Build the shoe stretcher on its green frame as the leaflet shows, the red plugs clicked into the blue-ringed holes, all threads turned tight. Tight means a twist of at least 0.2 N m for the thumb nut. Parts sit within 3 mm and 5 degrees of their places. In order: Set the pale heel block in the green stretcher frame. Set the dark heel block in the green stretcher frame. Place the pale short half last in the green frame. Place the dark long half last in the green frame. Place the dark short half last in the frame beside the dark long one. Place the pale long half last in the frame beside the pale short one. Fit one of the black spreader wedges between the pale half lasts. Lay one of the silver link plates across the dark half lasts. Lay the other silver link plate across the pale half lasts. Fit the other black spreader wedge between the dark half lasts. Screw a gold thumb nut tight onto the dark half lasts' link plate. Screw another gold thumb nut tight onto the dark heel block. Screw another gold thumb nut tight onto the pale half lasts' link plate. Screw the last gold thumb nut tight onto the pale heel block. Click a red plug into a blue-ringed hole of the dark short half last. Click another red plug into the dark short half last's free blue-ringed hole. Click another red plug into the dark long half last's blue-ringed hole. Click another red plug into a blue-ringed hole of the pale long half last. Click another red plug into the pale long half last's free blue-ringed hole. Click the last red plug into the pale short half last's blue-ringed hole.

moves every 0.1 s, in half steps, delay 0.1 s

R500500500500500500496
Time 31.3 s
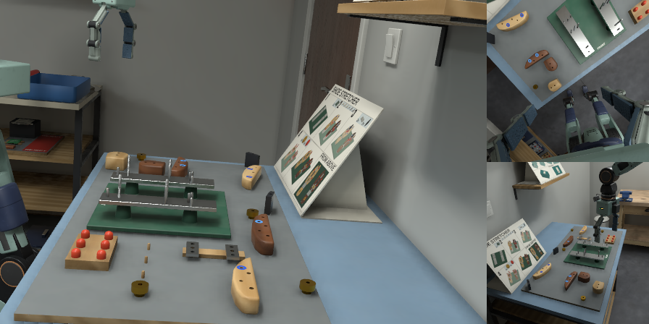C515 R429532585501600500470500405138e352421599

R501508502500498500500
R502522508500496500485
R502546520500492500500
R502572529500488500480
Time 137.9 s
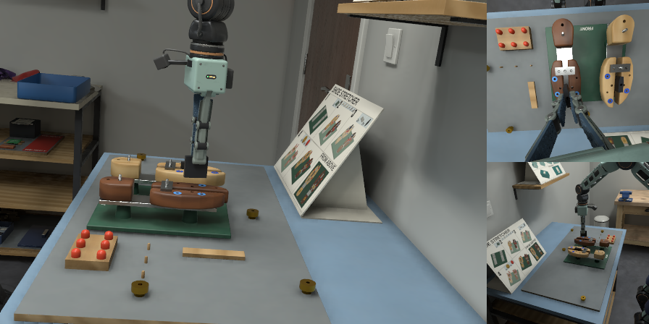C515 R487566514501600500480500598011e418450544

R492518493500524500500
R496518497500512500500
R499514498
R500506500
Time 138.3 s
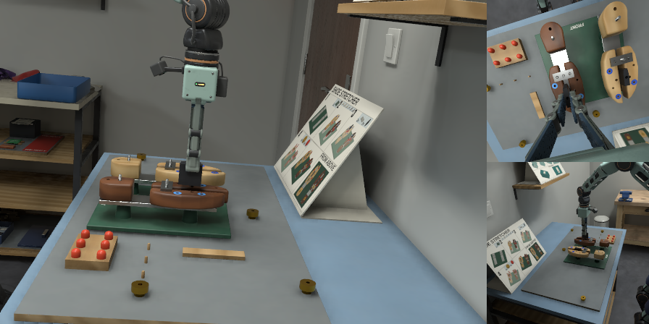C515 R486570513500600500492500600011e419451545

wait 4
R500500500
hold
hold
R501502502502500499500
R501506502
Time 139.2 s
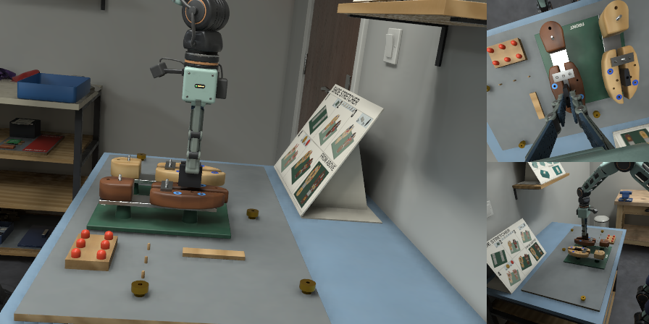C515 R486570514501600500492500600011e419452545

R501508502
R501508502
R500508500
R500510500
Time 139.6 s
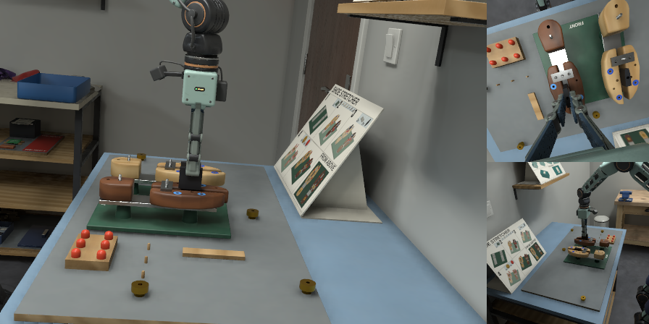C515 R486571514501600501492499600011e420452545

R500512500
R500512500
R500510500
R500510500
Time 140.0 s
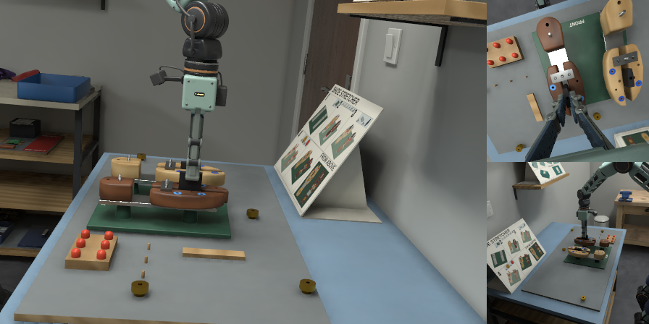C515 R486574514501600501492499600011e421453545

R500510500
R500510500
R500510500
R500510500
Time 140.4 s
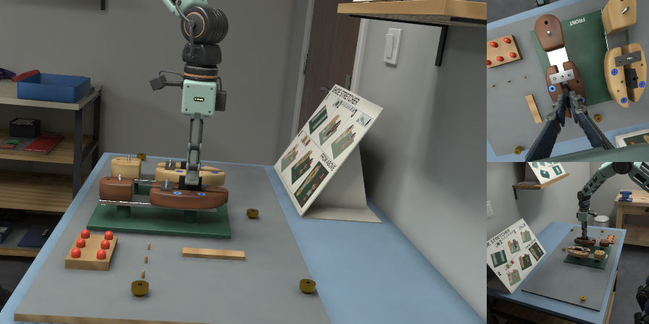C515 R486576514501600501492499600011e422455545

R500510500
R500510500
R500508500
hold
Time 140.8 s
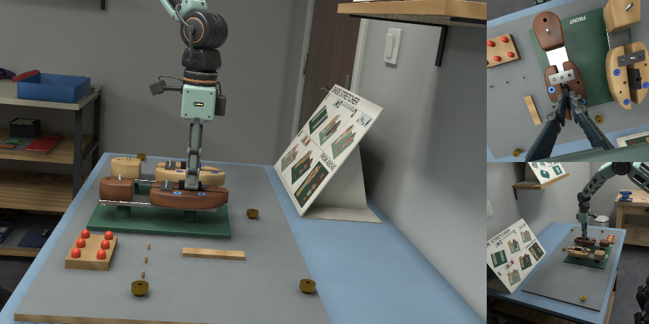C515 R486578514501600501492499600011e423456545

hold
R500502500500500500510
R500500500500500500508
hold
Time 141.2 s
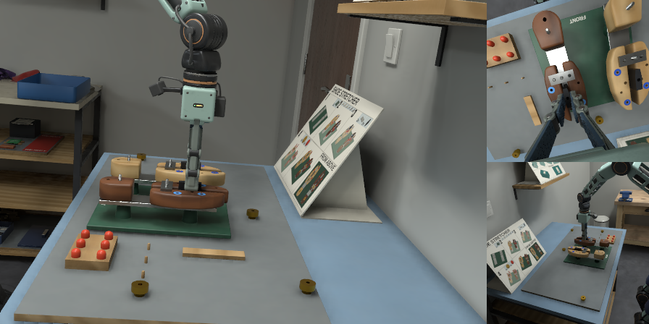C515 R486579514501600501492499600022e423456545

hold
hold
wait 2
R500486500
R501470502500496500503
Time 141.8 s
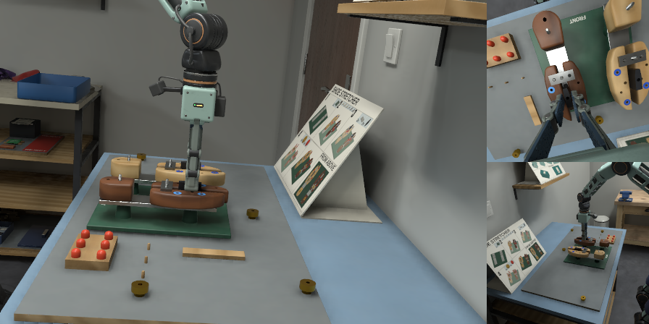C515 R486578514501600501492499600020e422455545

R511462508500470500500
R524464514500440500500
R530476518500418500500
R532490521500408500504
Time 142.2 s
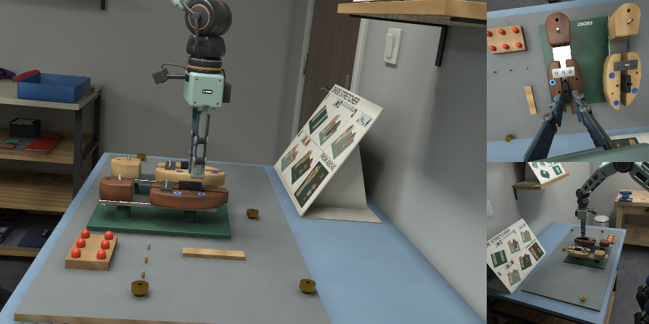C515 R489570516501600501462500593023e421452542

R534498520500406500500
R535502522500404500500
R535504522500404500500
R535506522499404498504
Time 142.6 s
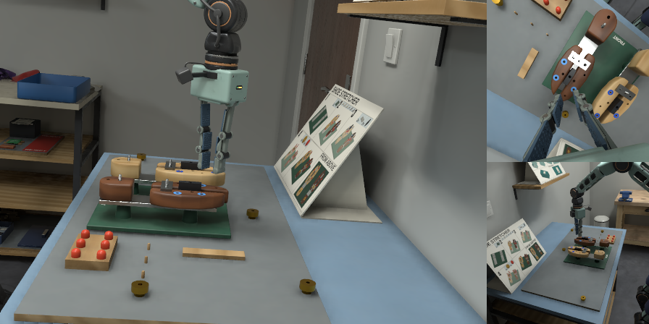C515 R496570521500600500410500544027e424455538

R534508520502406499500
R535508522502406499500
R537508521500404500500
R534510520500404500505
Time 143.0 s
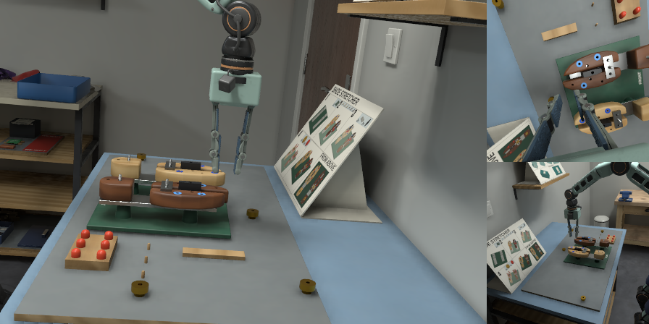C515 R504571526501600500403501474031e428460534

R535514522502404499500
R535518522502406499500
R534522520499406498500
R534528520499408498503
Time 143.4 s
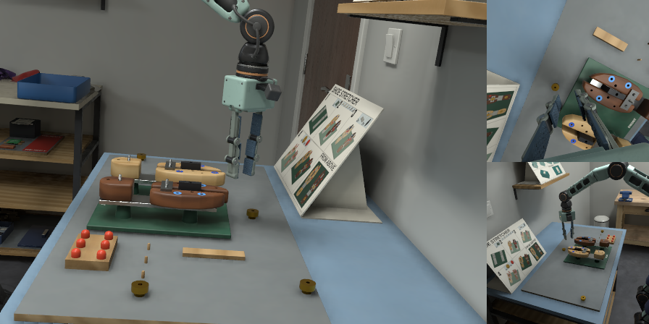C515 R511575530500600500444500417036e433468531

R530536518502418499500
R525542516502430499500
R517544511500452500500
R511542508499470498500
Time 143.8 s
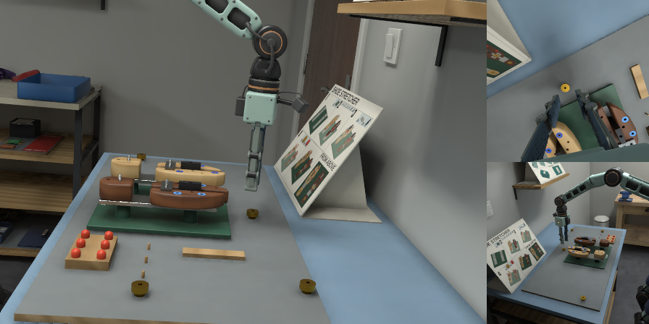C515 R517583534500600500498500400039e437478529

R506534503501486497500
R503522501502496499500
R500512500
R500506500
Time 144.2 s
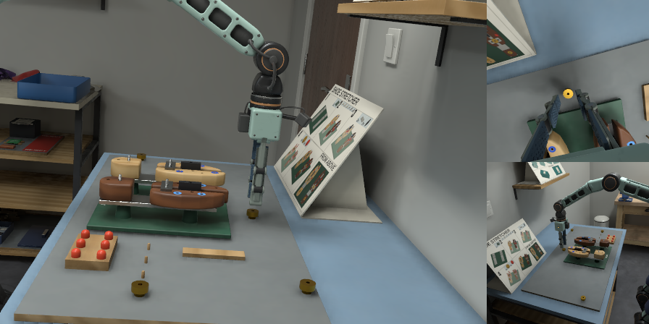C515 R518589535500600501508500400039e439482529

hold
hold
hold
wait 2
R500512500
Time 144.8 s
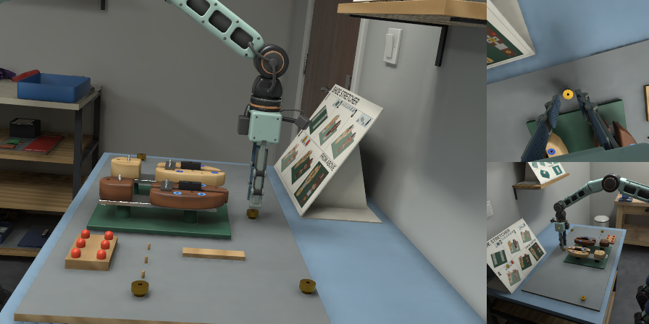C515 R518589535501600501508501400039e439482529

R499522498499500498496
R499526498
R500520500500500500500
R500514500
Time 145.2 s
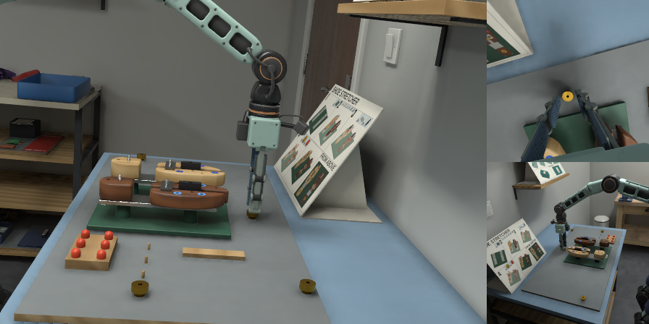C515 R518594535501600500508500400039e440485529

R500506500
hold
hold
R500500500500500500478
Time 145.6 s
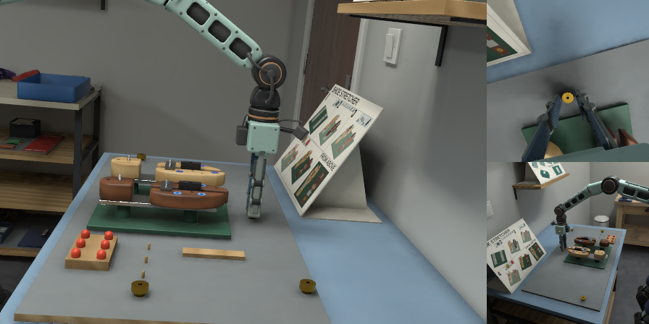C515 R518595535501600500508500400035e440485529

hold
hold
hold
hold
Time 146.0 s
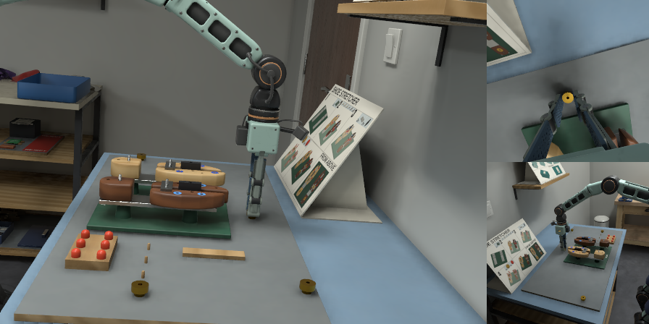C515 R518595535501600500508500400025e440485529

hold
hold
hold
R500484500500498500500
R496464497500490500500
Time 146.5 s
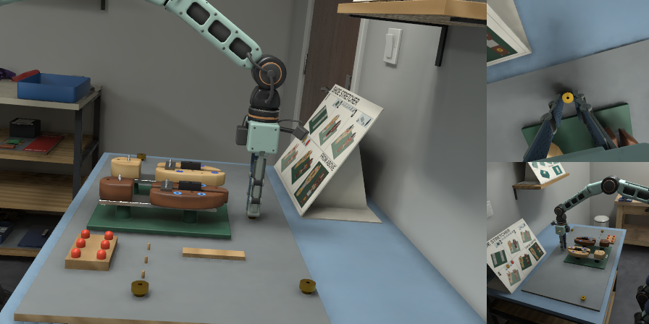C515 R518595535501600500508500400024e439484529

R481440490500462500500
R464430483500432500500
R454434479500412500500
R451450477499402503500
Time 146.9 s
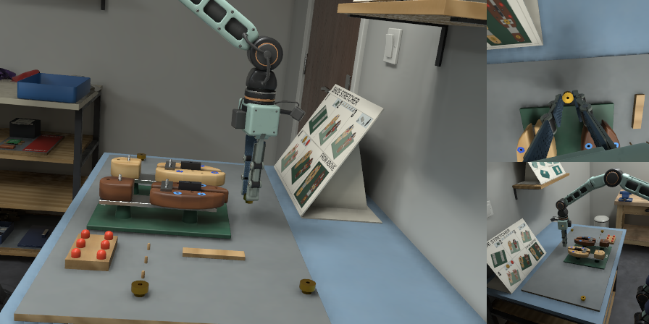C515 R513582532502600500543499410024e433469523

R451462477499398503500
R449468478499398503500
R448472476499396503500
R448474476501398502500
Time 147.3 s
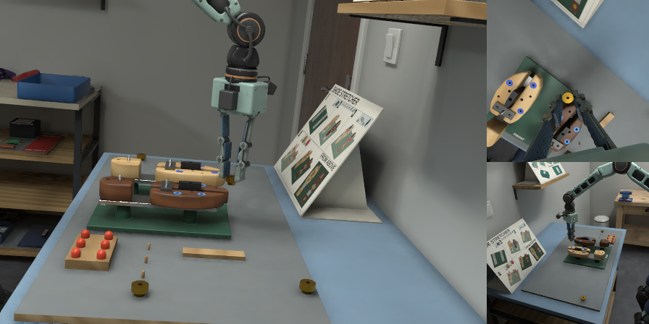C515 R502574527502600500594499465024e426458514

R451476477501398502500
R451478477501398502500
R449480478501398502500
R451482477500398500500
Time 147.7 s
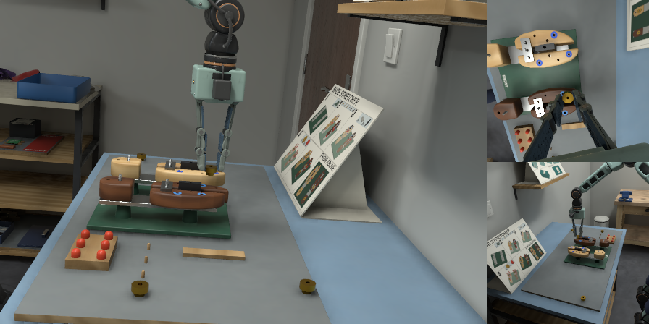C515 R491569521501600500591499541024e417451504

R451484477500398500500
R451486477500398500500
R454492479501408502500
R460498481501418502500
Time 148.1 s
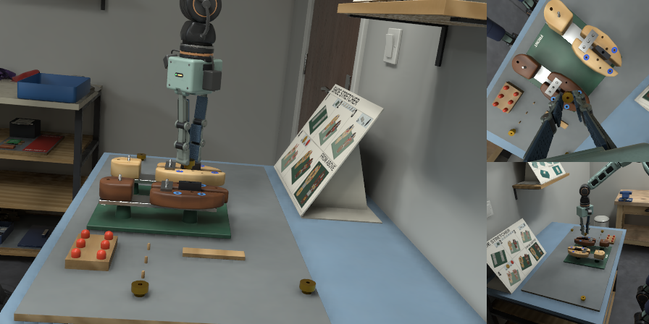C515 R481566516502600500538499592024e409447495

R469506485500434500500
R476512490500452500500
R485518494499470503500
R494520497498486501500
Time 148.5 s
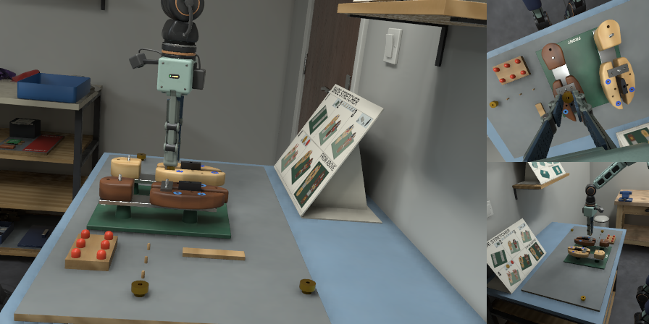C515 R474567513501600500494500600024e406447490

R497514499500496500500
R500508500
hold
hold
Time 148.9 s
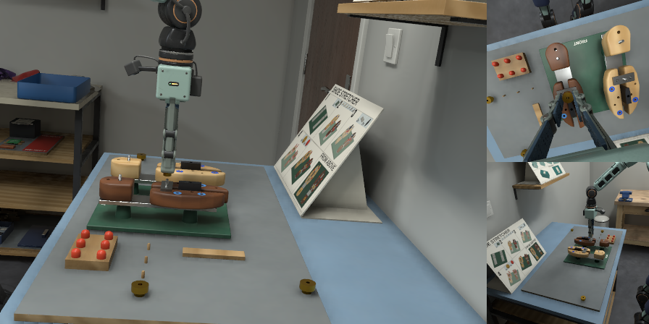C515 R474570513501600500491500600024e407448489

hold
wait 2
R499502498
R499504498
R499506498
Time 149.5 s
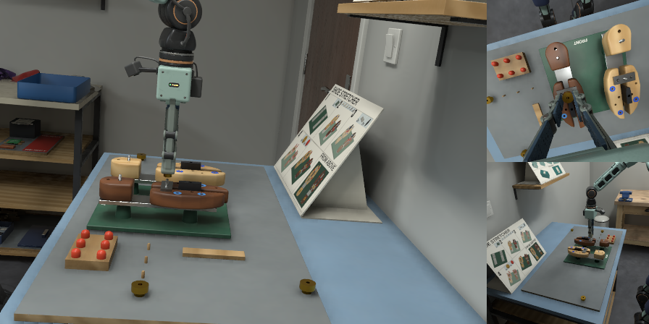C515 R474571512501600500491500600024e407448489

R500506500498502501500
R498508501
R501510502500500500500
R501510502
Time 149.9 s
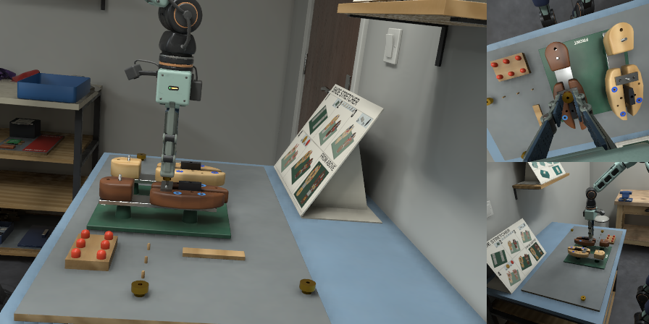C515 R474572513500600500492500600024e408449489

R500508500
R500506500
R500504500
hold
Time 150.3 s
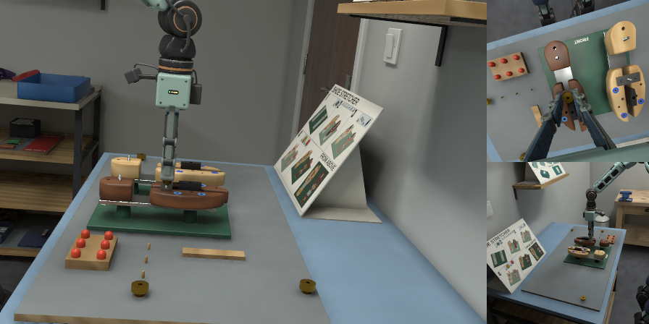C515 R474574512501600500492500600024e409450489

hold
R500502500500550500500
R498502501500600500500
R498502501498618501500
R498502501498618501500
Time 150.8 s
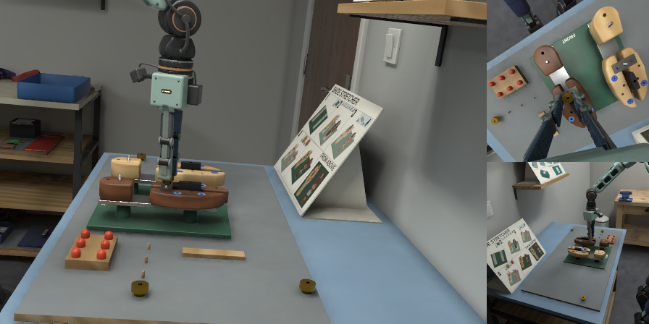C515 R474574512501600500538500592024e409447495

R498504501500620500500
R500504500500620500500
R500504500498618501500
R500504500498618501500
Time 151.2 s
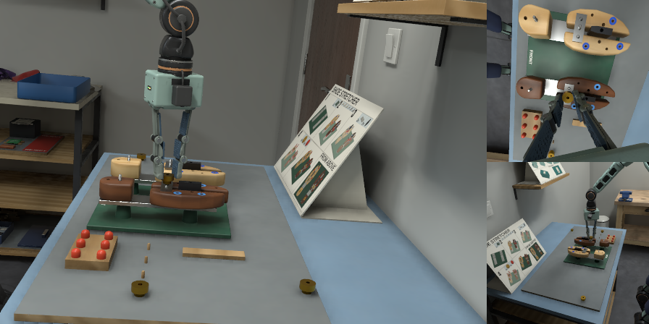C515 R474574512501600500596499528024e410444504

R500504500498618501500
R500504500500620500500
R500504500500618500500
R500504500498620501500
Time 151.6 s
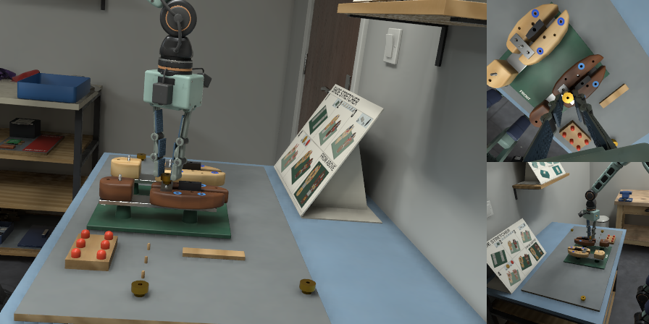C515 R474574513501600500582499442024e411442513

R500504500498620501500
R499504498500618500500
R499504498500620500500
R499504498498620501500
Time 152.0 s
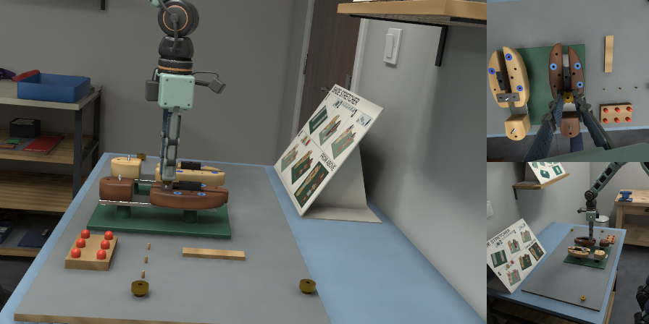C515 R474574513501600500506500400024e412442521

R499502498498618501500
R499502498500620500500
R499502498500618500500
R499502498498618501500
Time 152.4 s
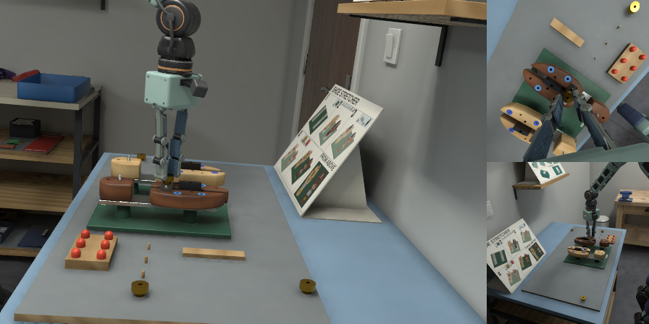C515 R474574513501600500426501433024e413443529

R499502498498620501500
R499502498500618500500
R499502498498618501500
R499502498498618501500
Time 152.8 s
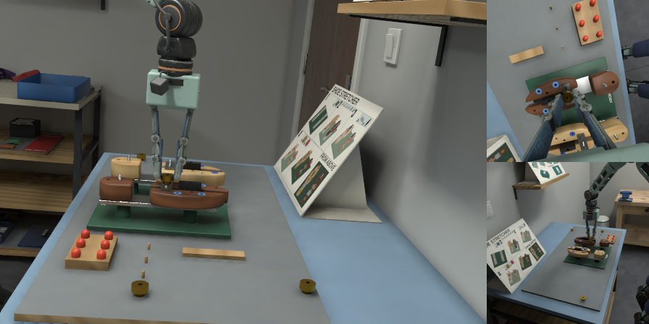C515 R474574513501600501401501516024e414445538

R499502498497620499500
R499502498498618501500
R499502498498618501500
R499502498498620501500
